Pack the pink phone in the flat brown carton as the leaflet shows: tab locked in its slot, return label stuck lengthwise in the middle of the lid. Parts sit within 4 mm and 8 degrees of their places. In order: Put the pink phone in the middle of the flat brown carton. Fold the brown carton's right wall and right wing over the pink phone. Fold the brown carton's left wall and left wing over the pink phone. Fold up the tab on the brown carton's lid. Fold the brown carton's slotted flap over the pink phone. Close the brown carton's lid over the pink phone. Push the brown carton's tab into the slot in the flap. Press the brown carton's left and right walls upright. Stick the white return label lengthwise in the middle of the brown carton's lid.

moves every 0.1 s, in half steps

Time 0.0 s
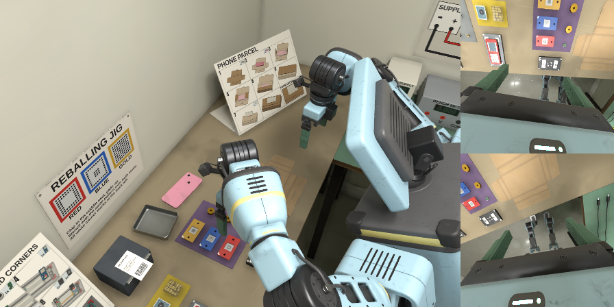C546 R561687450500600500559500580110e611668495 L504696383499600500560500580110e529649310

hold
R500494500 L500494500
R502480499e504480498 L502480499e512474501
R502462499e506462495 L502462499e516452501
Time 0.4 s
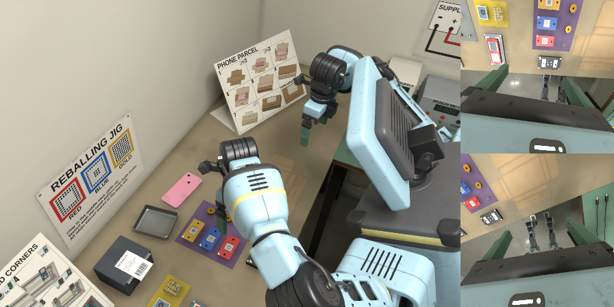C546 R561684449500600500559500581110e611666495 L504693383499600500560500580110e530647310

R502450499501500502500e505452493 L502448499501500502500e517444502
R500448500e504454491 L500448500e515448503
R500454500e505456493 L500454500e511452503
R500458500e504458495 L500460500e508454503
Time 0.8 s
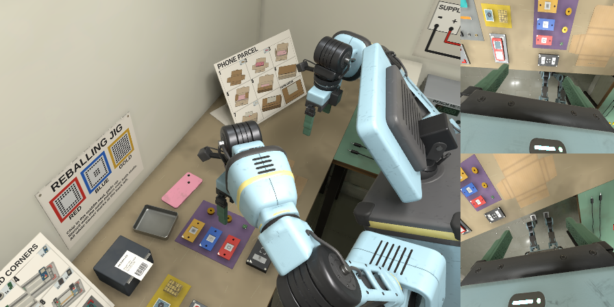C546 R561674449500600500559500581110e613656493 L505683383499600501559500580110e533636311

R498460501e504458495 L498460501e506454503
R498468501e504462498 L498468501e505456504
R498484501499500498500e503476501 L498484501499500498500e502468504
R498498501 L498498501
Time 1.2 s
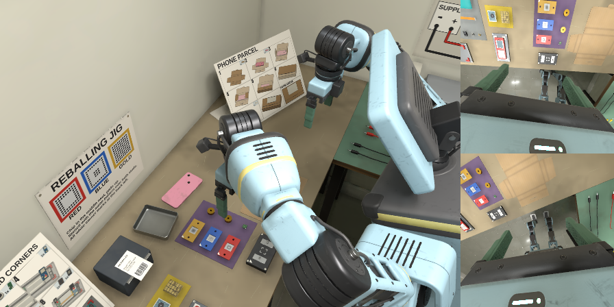C546 R561668449500600500559500581110e613648493 L505676383499600501560500580110e534627312

hold
hold
hold
hold
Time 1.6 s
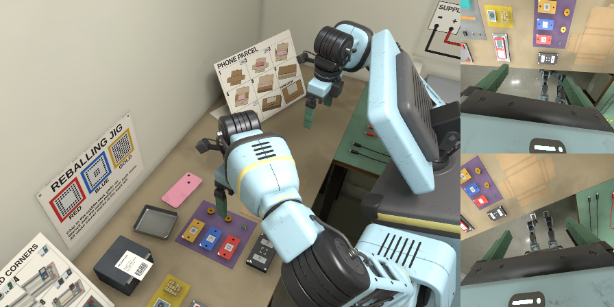C546 R561668450500600500559500581110e613649493 L504677383499600500560500580110e534627312

hold
L498498496
L495496491503498501500
L492496484504494500500
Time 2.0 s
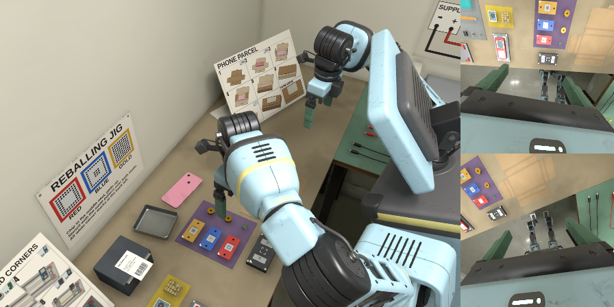C546 R561668450500600500559500581110e613649493 L504676382499600502559499581110e534627311

L488494477504492500500e507502478
L485492472506492499500e511500474
L484492468508490498500e513504469
L482494460508488498500e512510462
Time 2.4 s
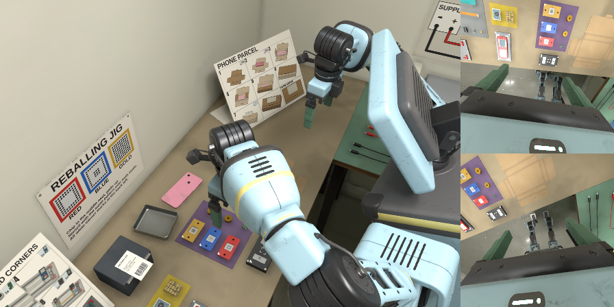C546 R561668450500600500559500581110e613649493 L500675375500600507553494585110e536628305

L481494454511486499500e514514457
L482494451512486498500e516516453
L480496447513486495500e515520452
L481500445515486494500e514526448
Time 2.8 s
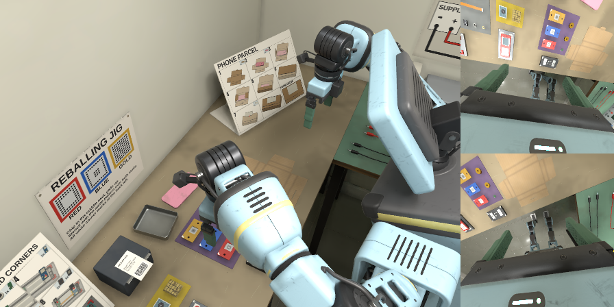C546 R561668450500600500559500581110e613649493 L497674366501599515544486589110e539632295

L481506445518486495500e515532445
L483510446520486494500e516538444
L484514447520486492500e514542448
L486520451520486490500e512548449
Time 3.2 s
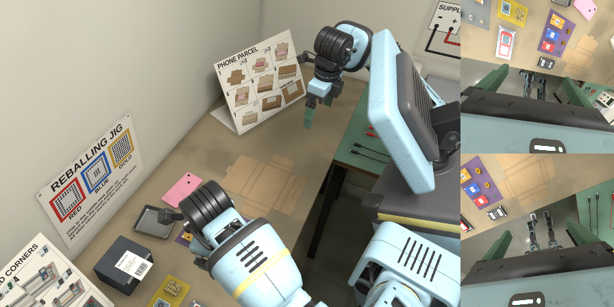C546 R561668450500600500559500581110e613649493 L493676354503595530534471589110e543640283

L488528455521488489500e508556451
L490532463523490488500e506562454
L493536472525494487500e502566461
L494542485527496486500e499568467
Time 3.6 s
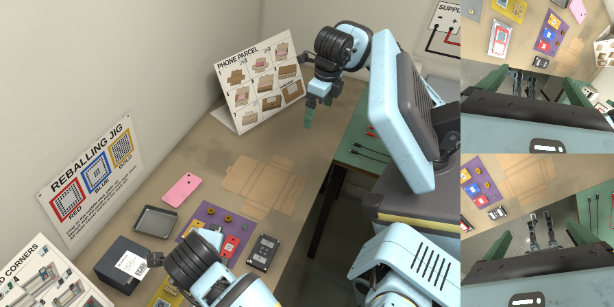C546 R561668450500600500559500581110e613648493 L490683345510587549523450584110e544653273

L496544497527498486500e493572474
L499546507527502486500e486572485
L502546521524506485500e482576491
L505544536524508485500e472574503
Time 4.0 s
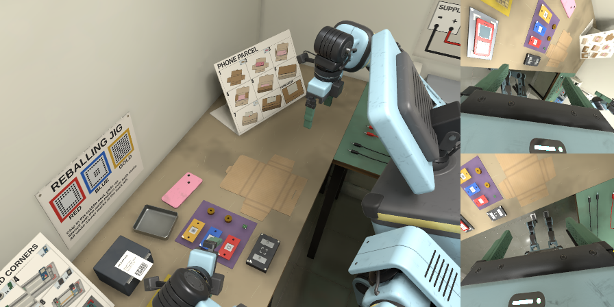C546 R561668450500600500559500581110e613649493 L490692347518576563519435573110e541669269

L507540548524510485500e468568512
L510536558522514486500e465564520
L514530567520516490500e462562526
L518528574519520493500e458560535
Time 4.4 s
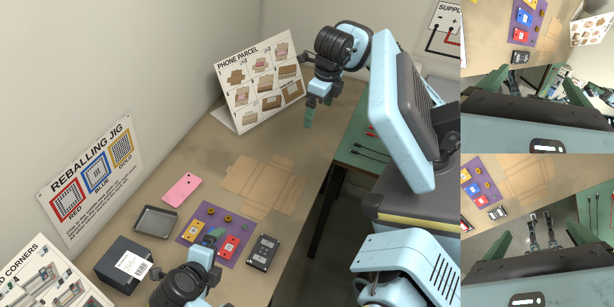C546 R561668450500600500559500581110e613648493 L492700359532562572518422559110e534684273

L518526574515524499500e457546543
L514526571509530509500e455528548
L508532563507534521500e455516552
L502536555504540534500e457514556
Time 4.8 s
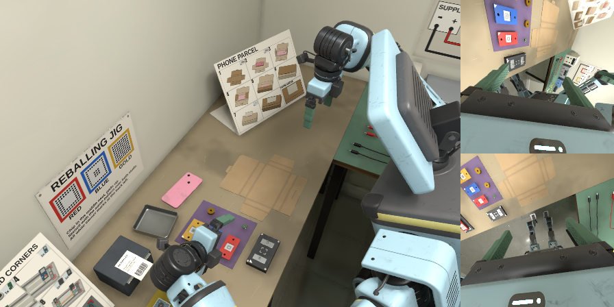C546 R561668450500600500559500580110e613649493 L495707376544560567539420545110e524691283

L498538548501544540500e460504557
L492536542498546544500e460494559
L488528538496548545500e463486559
L487522536493548544500e468484559
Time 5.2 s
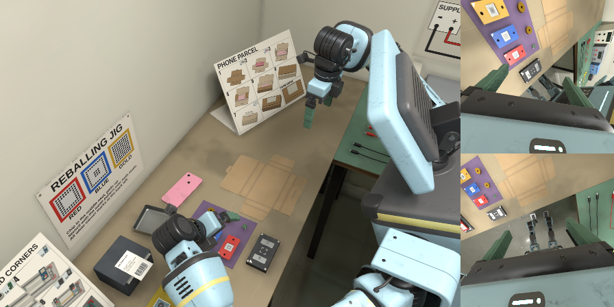C546 R561668450500600500559500580110e613649493 L494714384544573552572436529110e516691296

L485516532492544540500e471476558
L482512527491544539500e475470556
L480506522489542539500e479470551
L479500520487540536500e483464549
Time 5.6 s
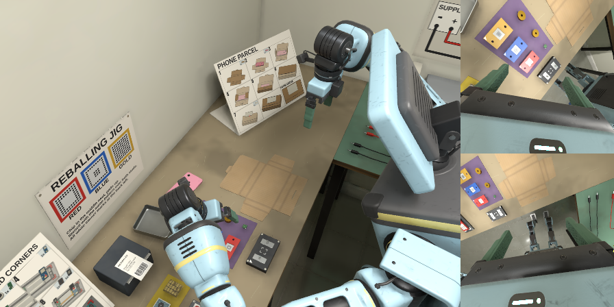C546 R561668450500600500559500581110e613648493 L489716391532590531594466501110e510685308

L477496516485538532500e486462548
L475490513487534531500e490462541
L476486510488530529500e494462532
L479486507486528525500e494470532
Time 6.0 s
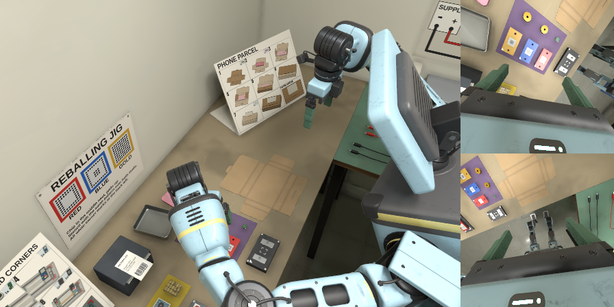C546 R561668450500600500559500581110e613649493 L485715393519597516597484482110e508677317

L479482504487526523500e498470530
L481484503488522520500e499468525
L483484502489516517500e501472520
L485484501491514514500e500478518
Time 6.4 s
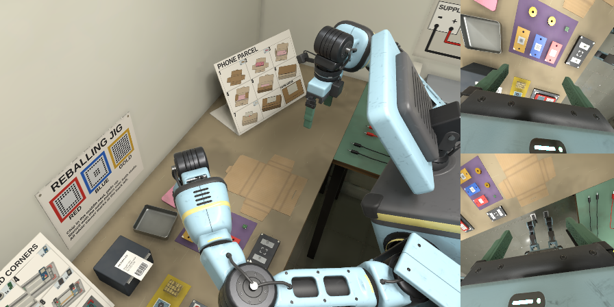C546 R561668450500600500559500581110e613649493 L480711394505600504594497466110e508671322

L489488501492510511500
L491492500495506507500
L496496500497504504500
L498498501498502501500
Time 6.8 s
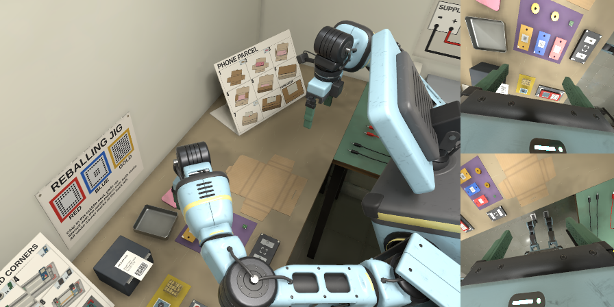C546 R561668450500600500559500581110e613648493 L479709394500600501592500461110e508669324

hold
L500500500
hold
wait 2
R500502496497500499500
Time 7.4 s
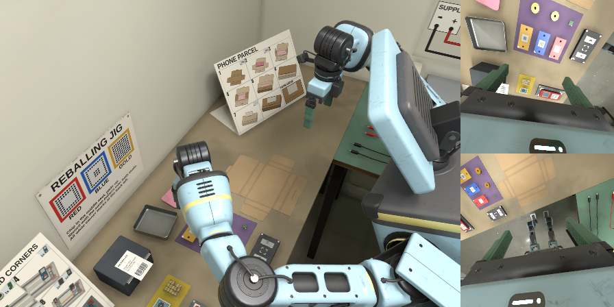C546 R561668450500600500559500580110e613648493 L479709394500600500592500461110e508668324

R499502489494500501500
R500504482489502501500
R500504478487502500500e505502504
R500504473482502500500e506496503
